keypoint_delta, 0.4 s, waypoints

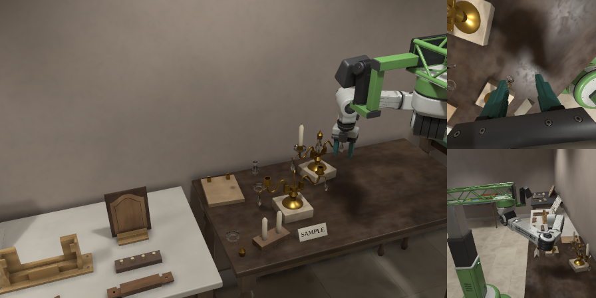R 465 925 1564, 3 100 4, 88 -1 -47, 48. Base. Camera 1947, -1 49 87, 100 3 0

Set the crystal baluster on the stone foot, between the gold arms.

R347507510498489537511491574 B500500500
